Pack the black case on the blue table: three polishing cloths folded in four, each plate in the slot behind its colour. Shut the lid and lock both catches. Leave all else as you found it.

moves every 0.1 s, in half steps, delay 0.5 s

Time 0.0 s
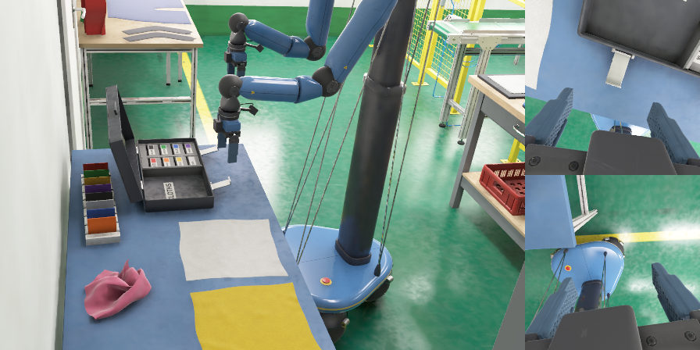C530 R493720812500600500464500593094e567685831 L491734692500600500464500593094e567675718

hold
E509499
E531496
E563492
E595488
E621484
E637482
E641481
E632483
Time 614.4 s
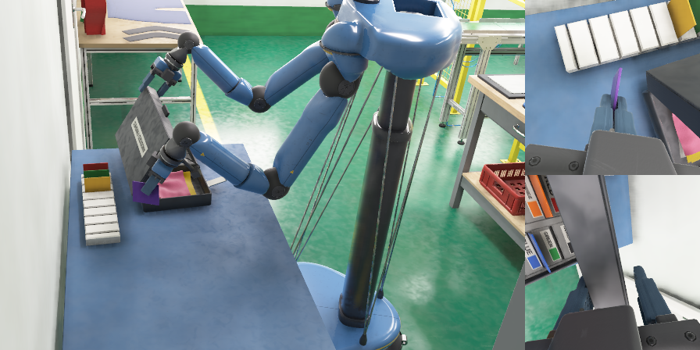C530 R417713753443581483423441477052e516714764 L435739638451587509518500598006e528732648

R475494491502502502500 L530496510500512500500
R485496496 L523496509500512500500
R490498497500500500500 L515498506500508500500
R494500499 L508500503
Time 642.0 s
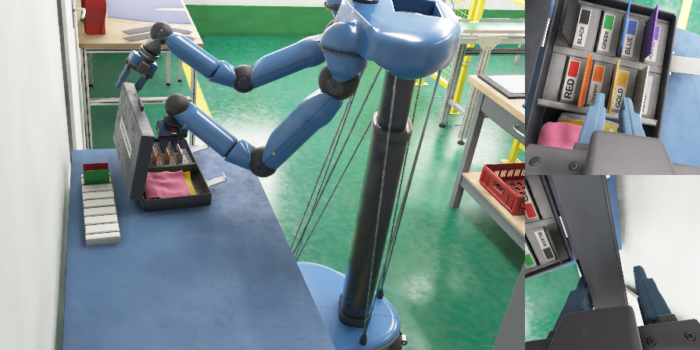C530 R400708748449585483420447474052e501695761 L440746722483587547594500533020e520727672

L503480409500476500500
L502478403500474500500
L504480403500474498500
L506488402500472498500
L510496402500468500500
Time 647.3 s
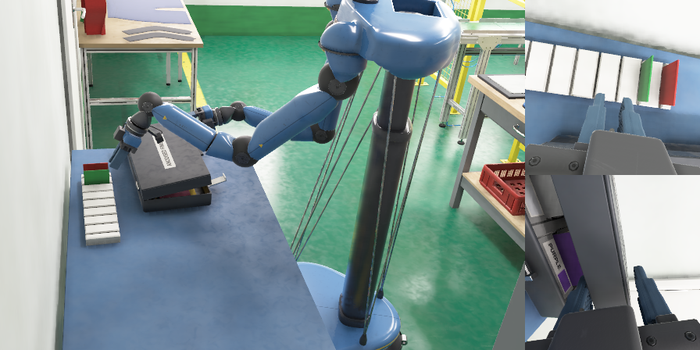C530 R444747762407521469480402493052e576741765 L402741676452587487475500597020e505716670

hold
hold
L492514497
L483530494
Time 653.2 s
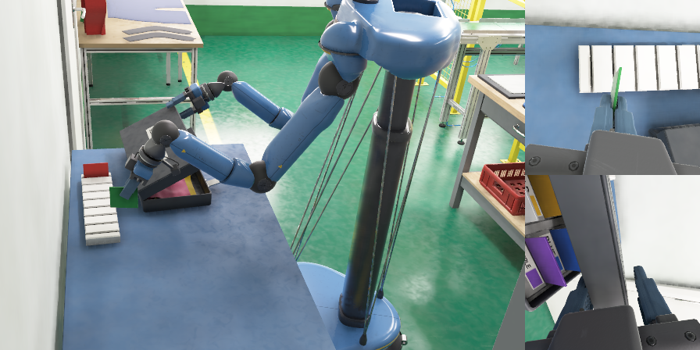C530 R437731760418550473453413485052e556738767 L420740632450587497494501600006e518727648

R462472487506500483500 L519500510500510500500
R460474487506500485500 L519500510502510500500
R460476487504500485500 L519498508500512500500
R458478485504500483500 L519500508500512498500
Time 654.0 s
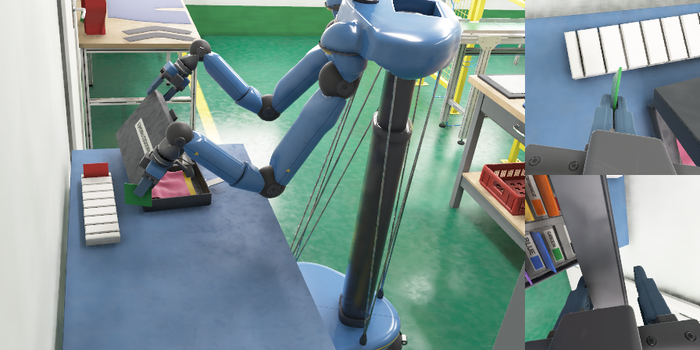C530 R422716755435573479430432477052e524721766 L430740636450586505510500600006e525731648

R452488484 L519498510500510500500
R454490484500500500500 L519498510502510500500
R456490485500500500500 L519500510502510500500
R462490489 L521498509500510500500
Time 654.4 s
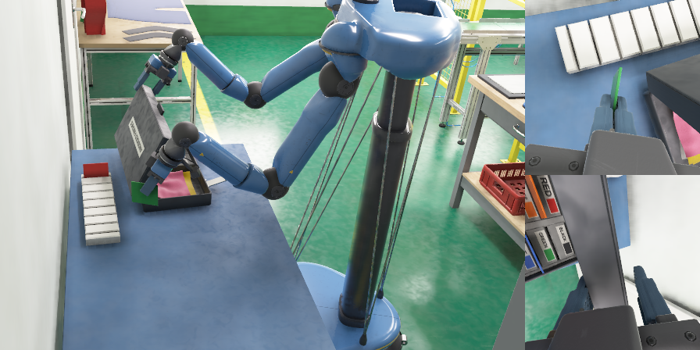C530 R413711752445582482422442474052e511709763 L434740638451587508518501598006e528732648

R468492490502500500500 L521496507500510500500
R475494491 L521498509500510500500
R479494493500500500500 L521500509500510500500
R485498496 L517498506500508498500
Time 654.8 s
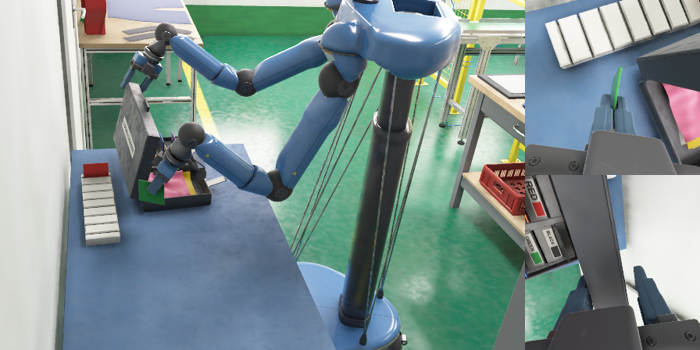C530 R403709748450585483419447474052e502697761 L439739639451587513526500597006e531734649

R492498497 L513498504500506500500
hold
R500498500
hold
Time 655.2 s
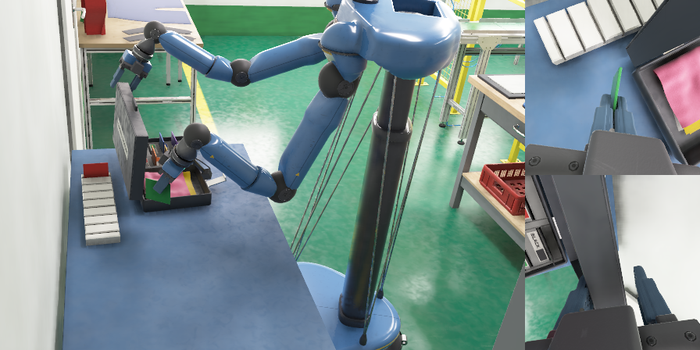C530 R395708746451585484419448473052e498688760 L443739641453586516533500594006e534735649

hold
L498498518500506500500
L495498539500512500500
L491500558500518500500
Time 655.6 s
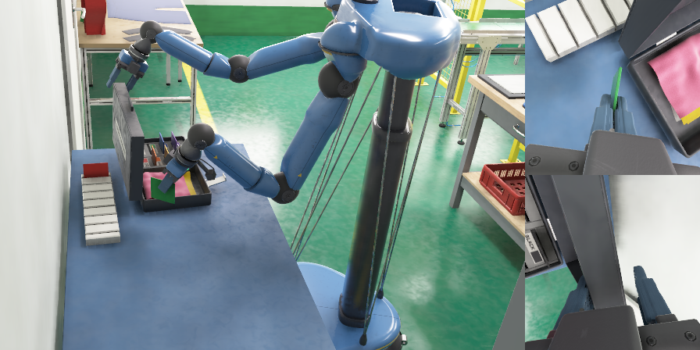C530 R393707745451585484419448473052e496685759 L446739642453586518537500593006e536736649

L489500572500522500500
L488498576500524500500
L489498576500524500500
L490498576502524500500
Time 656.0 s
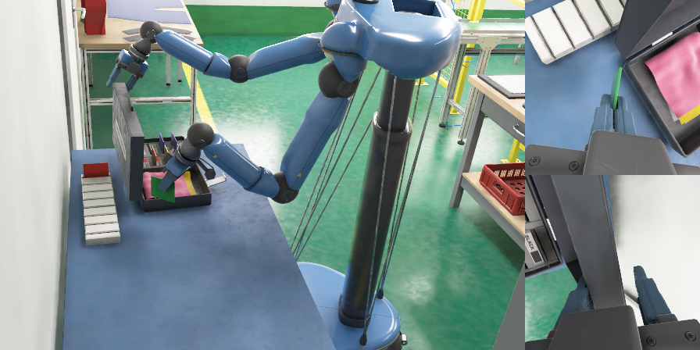C530 R393707745451585484419448473052e496685759 L446739645454587520540500592006e535736649

L489498576502524500500
L489500576500524500500
L489500574500524500500
L489498574500524500500
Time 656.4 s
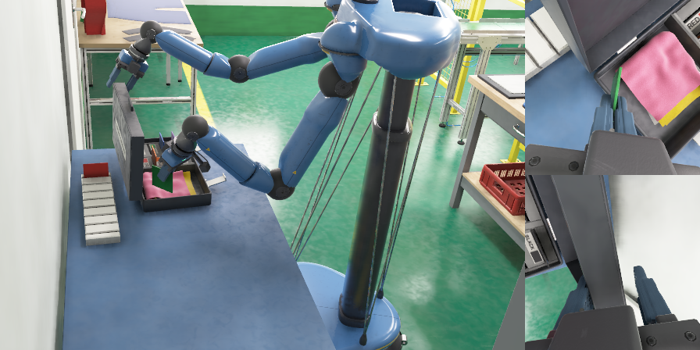C530 R393707745451585484419448473052e496685759 L443739661458587527555501583006e533735653

L489498574500524502500
L487500574502522500500
L485498574502518500500
L481498573500514500500
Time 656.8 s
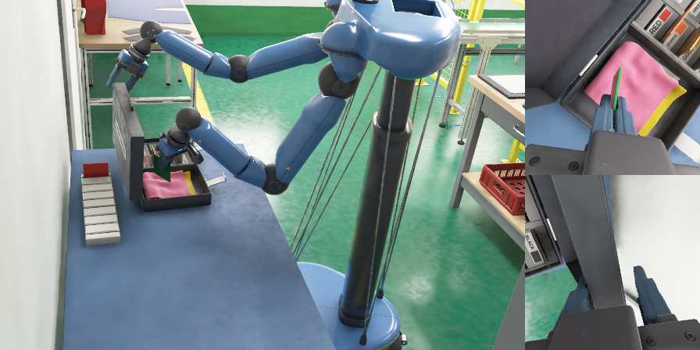C530 R393707745451585484419448473052e496685759 L441739678464587534570500572006e529733657

L477500570500512502500
L475500570500512502500
L477500570500512500500
L477498570500510500500
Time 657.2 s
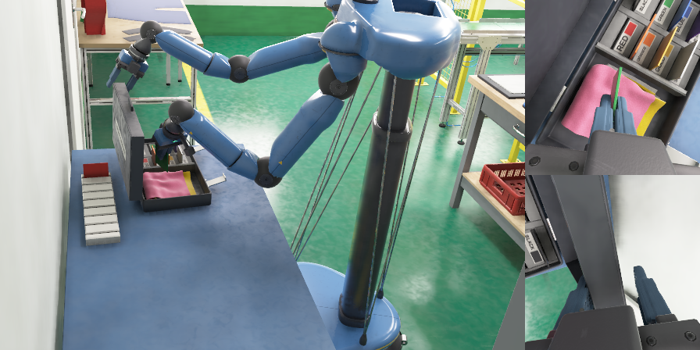C530 R393707745451585484419448473052e496685759 L438739695471587540581500559006e523731662

L477500570500510500500
L477500570502512502500
L477500570502512502500
L477500570500510500500
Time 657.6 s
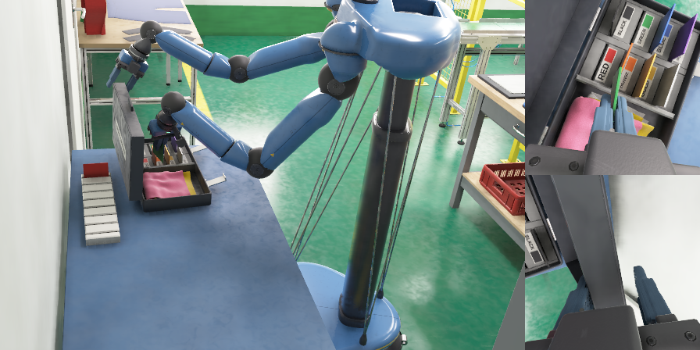C530 R393707745451585484419448473052e496685759 L433740711475587543587500550006e517726669

L474498568500510500500
L474498568500510502500
L476504566500510502500
L484530550
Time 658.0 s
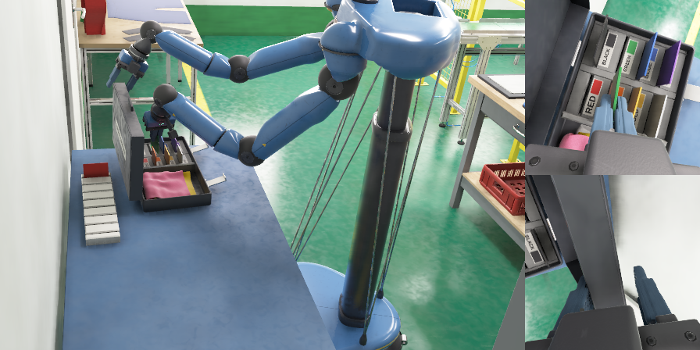C530 R393707745451585484419448473052e496685759 L427740727479587545591500542006e511720676

L492552529500502500500
L495554511
L498542502
L500524498
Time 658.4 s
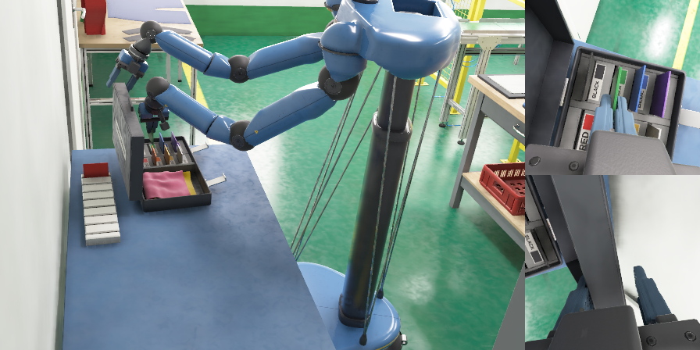C530 R393707745451585484419448473052e496685759 L422741742483587547594500535006e504711684

hold
hold
hold
L502500500
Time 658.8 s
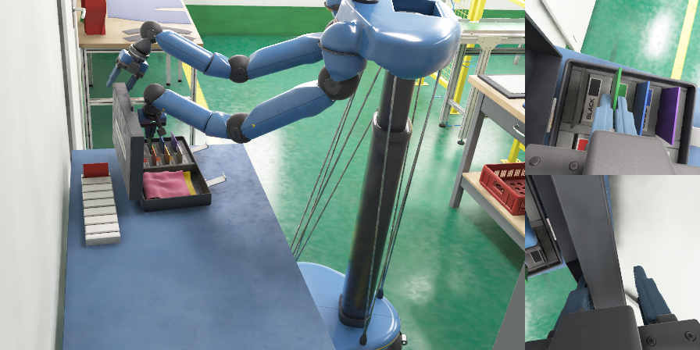C530 R393707745451585484419448473052e497685759 L420751748484587547595500533006e501707688

L500502500
L500504500
L500506500
L500510500
L500512500
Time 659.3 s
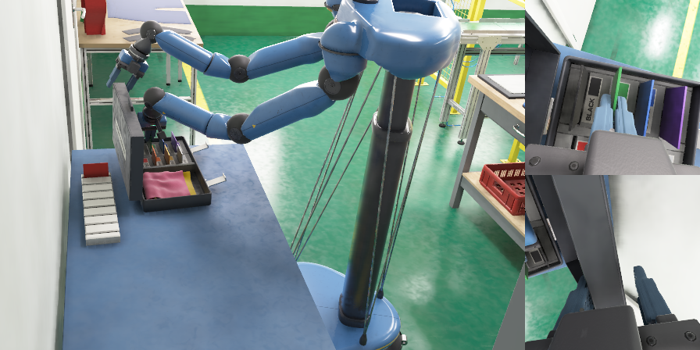C530 R393707745451585484419448473052e497685759 L420753748484587547594500533006e502707687

L500516500
L500516500
L500514500
L500512500
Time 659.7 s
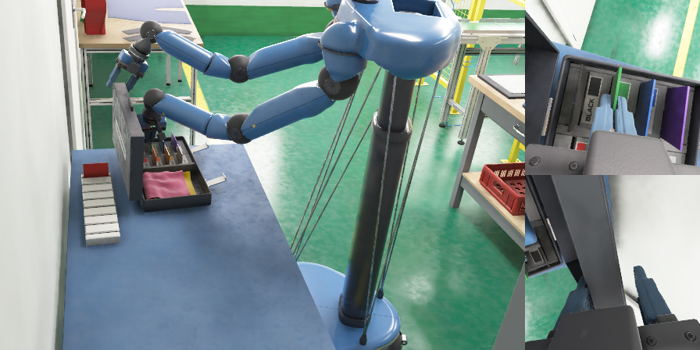C530 R393707745451585484419448473052e496685759 L420754748484587547594500533006e502707687

L500508500
L500506500
hold
hold
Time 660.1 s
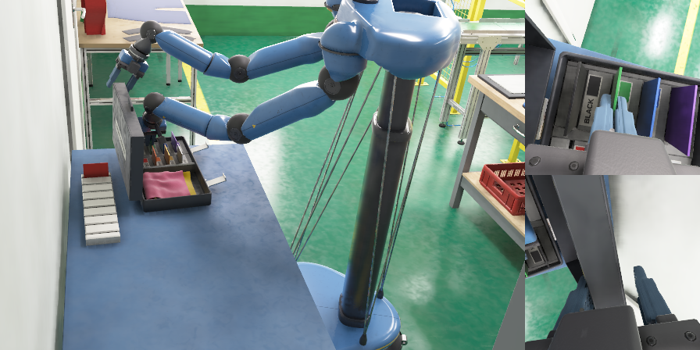C530 R393707745451585484419448473052e497685759 L420758748484587547595500533006e502707687

hold
hold
L500500500500500500514
hold
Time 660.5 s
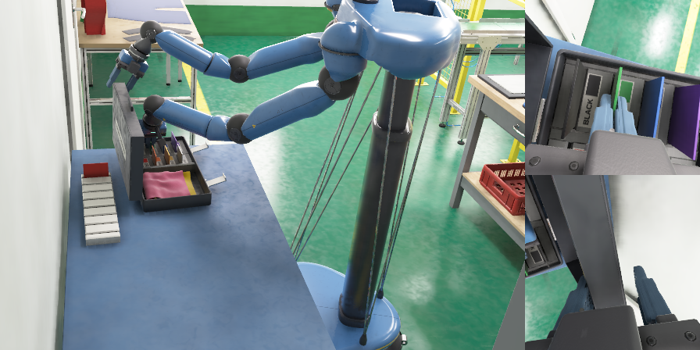C530 R393707745451585484419448473052e496685759 L420759748484587547594500533006e502707687

hold
hold
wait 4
L502496498
L503488496
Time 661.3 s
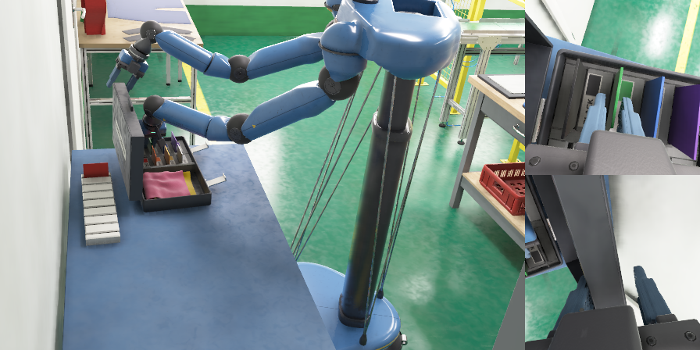C530 R393707745451585484419448473052e496685759 L420760748484587547594500533020e502707687

L503476492
L504466487
L508454481
L509444475
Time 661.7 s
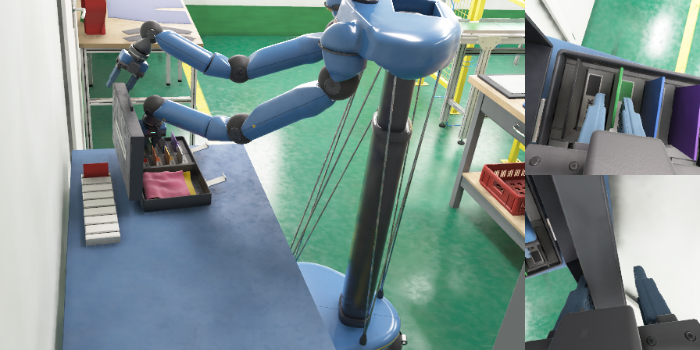C530 R393707745451585484419448473052e496685759 L420759748484587547594500533020e502707687

L509452477
hold
hold
hold
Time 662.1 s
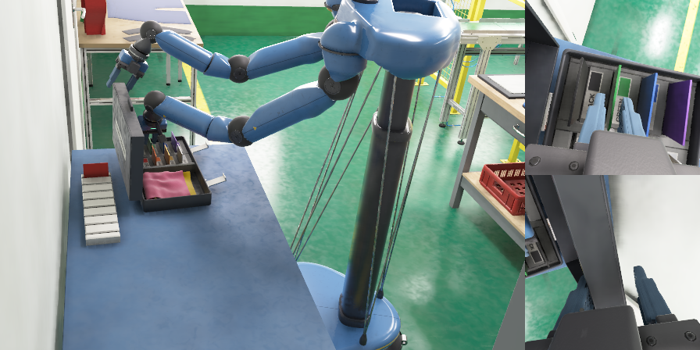C530 R393707745451585484419448473052e496685759 L420754746484587547594500533020e503709686

L500498502
hold
hold
hold
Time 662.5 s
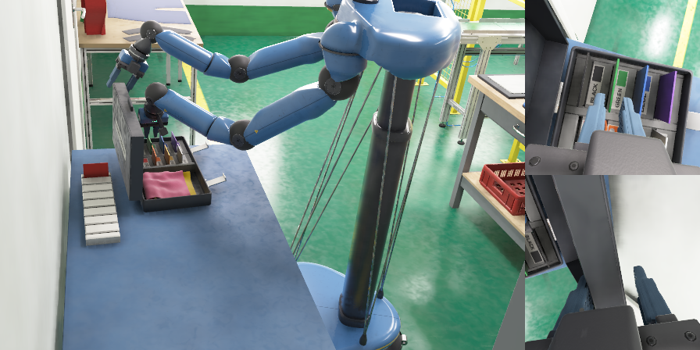C530 R393707745451585484419448473052e496685759 L422746742484587547594500533020e504711684

L500498500
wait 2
L510496481500496500500
L519492457500494500500
L524490436500492500500
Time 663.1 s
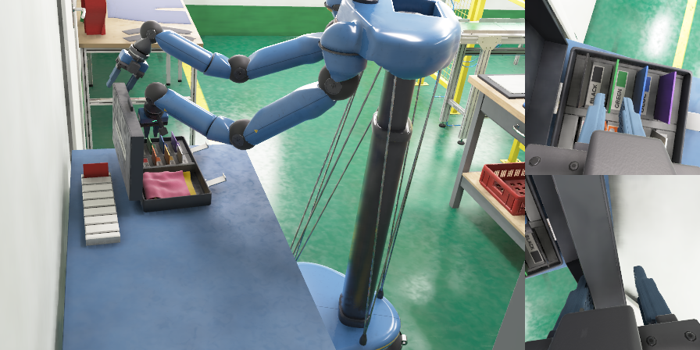C530 R393707745451585484419448473052e496685759 L422746743484587547594500533020e504711684

L528488422500488500500
L532490415500488500500
L532490415500488500500
L532490417500488500500
L532488417500488500500
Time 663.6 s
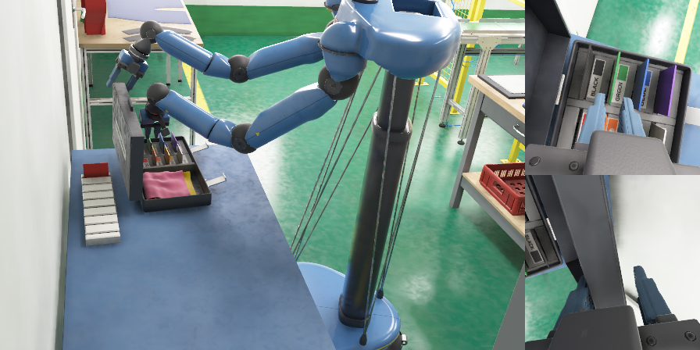C530 R393707745451585484419448473052e496685759 L424745738483587547594500535020e506714682

L532488415500488498500
L531490413500488498500
L527492414500484500500
L523494412500480500500
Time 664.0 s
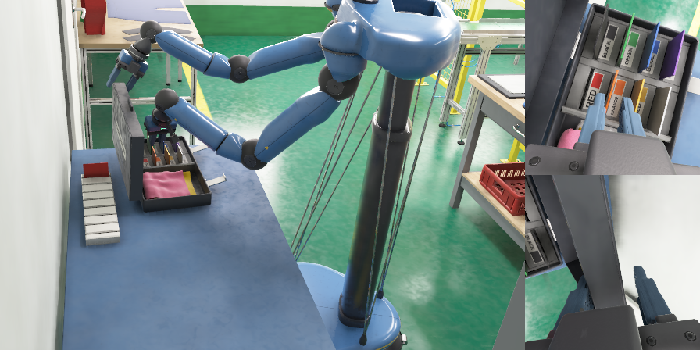C530 R393707745451585484419448473052e496685759 L430742720478587545590500544020e514723673

L517498411498474498500
L513500410498470498500
L512500408500470500500
L512500408500470500500
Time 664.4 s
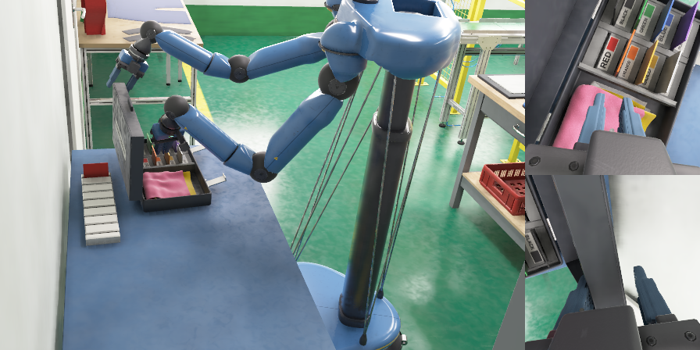C530 R393707745451585484419448473052e496685759 L437740701474586543585500552020e521729665

R500504500 L512498408500468500500
R500508500 L512498408500468500500
R502512500 L512500408498470500500
R502514500 L513500412498470500500
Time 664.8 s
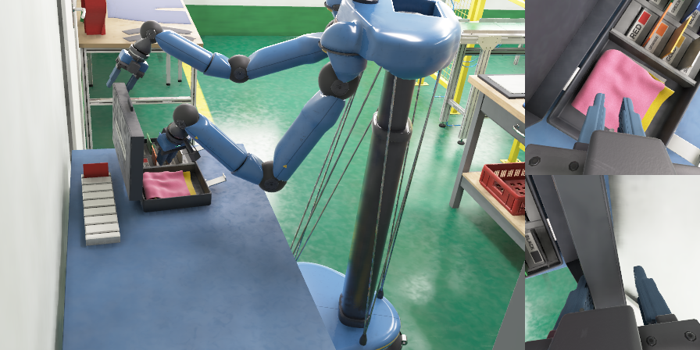C530 R393707745451585484419448473052e497685759 L441739681466587537574500567020e527733658

R502514500 L511500426500474500500
R502512502 L507500445500482500500
R504506501 L498500470500488498500
R508500503 L491500489498490498500
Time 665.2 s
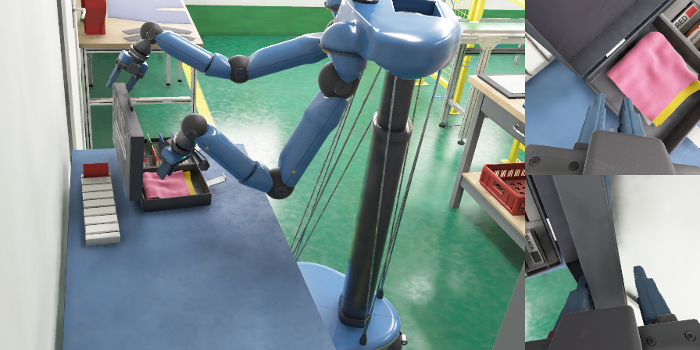C530 R393709745451585484419448473052e497686759 L444739658457586527553500585020e534735652

R515498506 L483500496498490500500
R523500509 L479498497500488500500
R532500512498500502500 L477498495500488500500
R540504513 L477498495500488502500
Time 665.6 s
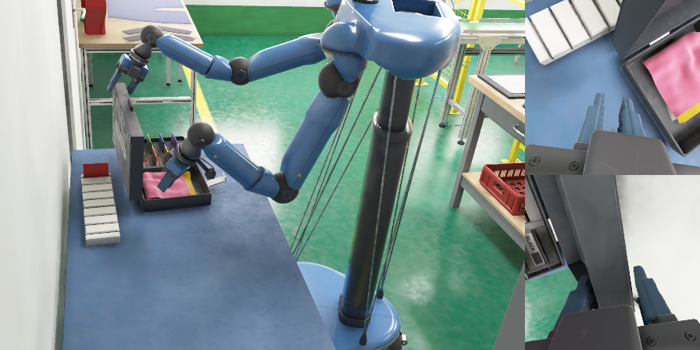C530 R393711745451585484419448473052e497687760 L446739644454586520539500592020e536736649

R546508516 L479498495500488500500
R551510518500500502500 L479498495500488500500
R551512518499500506500 L477500495500486500500
R550514516495500511500 L479500495500486500500
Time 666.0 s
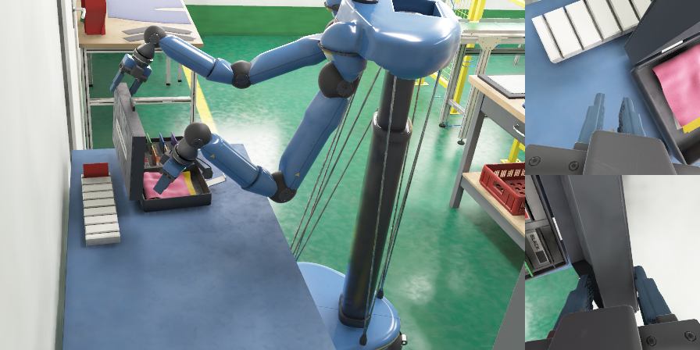C530 R396711746450585484419448473052e499691760 L443739642453587515531500595020e533735649

R548518516494500515500 L479498495498488500500
R546520516494500517500 L477498495498488500500
R546522514494500517500 L479500493500488500500
R544526515494500517500 L479500493500488502500
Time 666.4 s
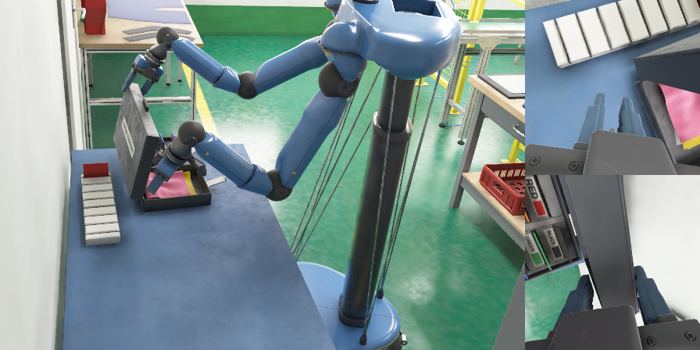C530 R406712750448584483420446474052e506702762 L438739640451587511522500598020e530733649

R542528513494500517500 L477498493500488502500
R540530513496500517500 L479498495500486500500
R536534514494500517500 L479500495500486500500
R534536512494500517500 L477500495500488500500
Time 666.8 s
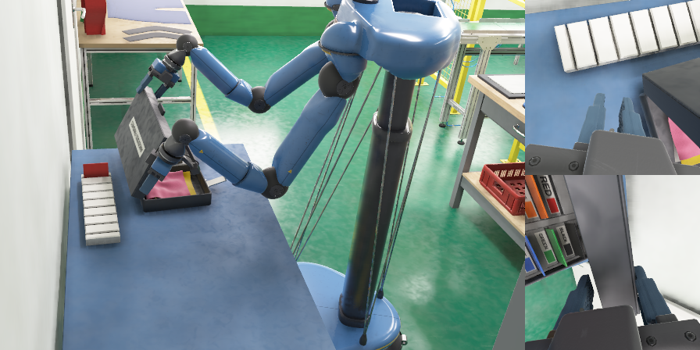C530 R417716753439577480427436476052e518717765 L433739639451587505512501599020e527732650

R534536512493500521500 L477500495500488500500
R534536510491500523500 L479500493500488500500
R532538510493500523500 L479498493500488500500
R530538510493500525500 L479498495500488500500
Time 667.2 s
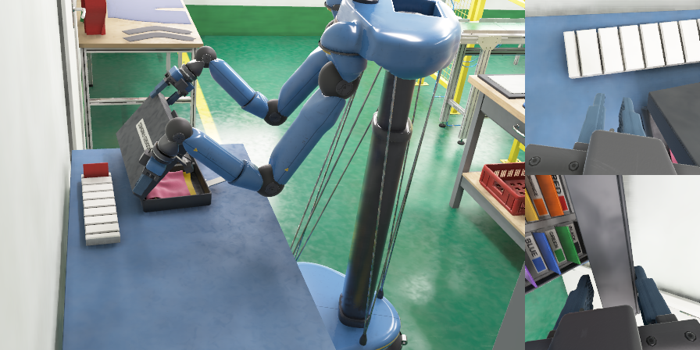C530 R427721756429567477437426479052e533728767 L428739638450587501502500600020e524730650

R525542509491500525500 L479498495500488500500
R523542507491500525500 L481498494500488500500
R519540506493500523500 L483500496500490500500
R515536504494500519500 L486500500498492502500
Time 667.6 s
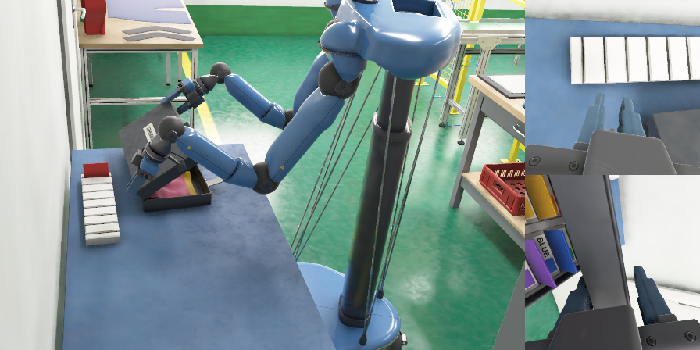C530 R435730759420554474449416484052e551737768 L423739636450587496493500600020e520728650

R510528503496500515500 L488500518
R508522503496500513500 L485500542500498500500
R506516503497500508500 L480500565500498500500
R504510503499500504500 L476502580500498500500
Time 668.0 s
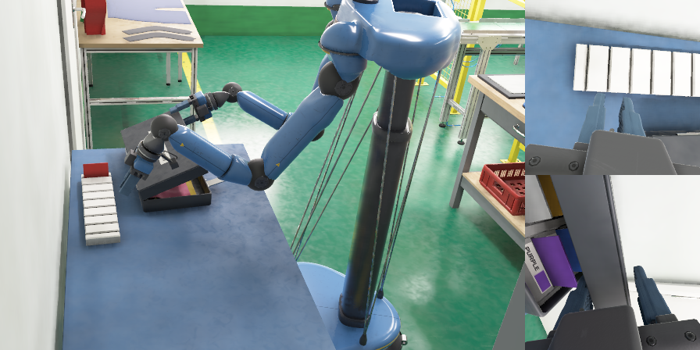C530 R440739761411536471466407489052e568741766 L418739635451587492483500599020e516726650

L473500586500498500500
L473500588500498500500
L475502588500498500500
L475502588500498500500
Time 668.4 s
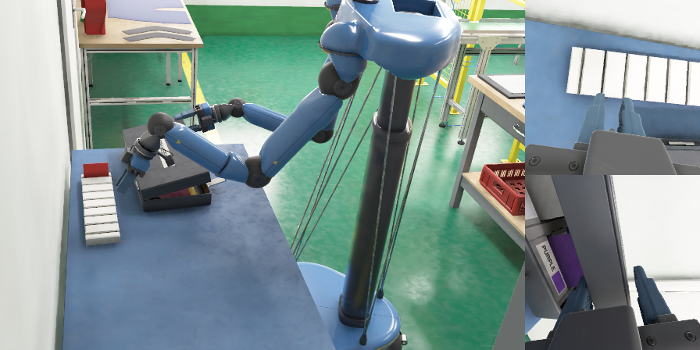C530 R443746762407522470479403493052e576741765 L414739641451587489479500598020e513724654

L473500588500498500500
L473500588502498500500
L473500586502498502500
L472504584500498502500
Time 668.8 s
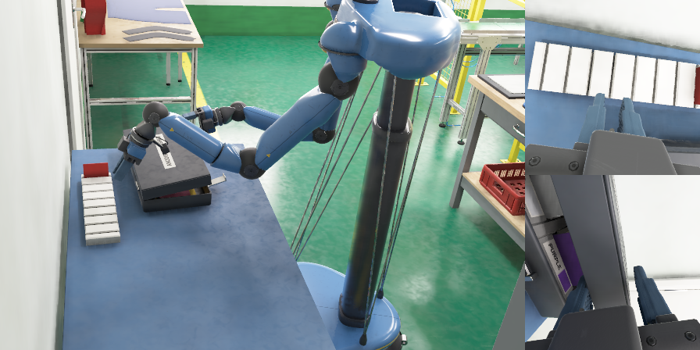C530 R443747762407521470480402493052e576741765 L409739658451587488478501597020e510722661

L467514575500498500500
L462524563500498500500
L461530543500498500500
L467530526
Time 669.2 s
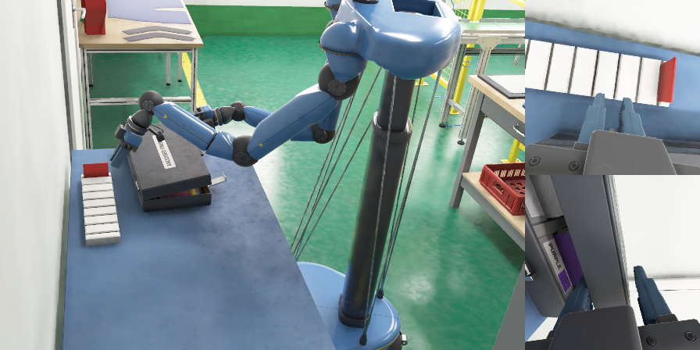C530 R444747762407521470480402493052e576741765 L403740678452587487476500597020e505716670

L481516510
L494504501
hold
hold
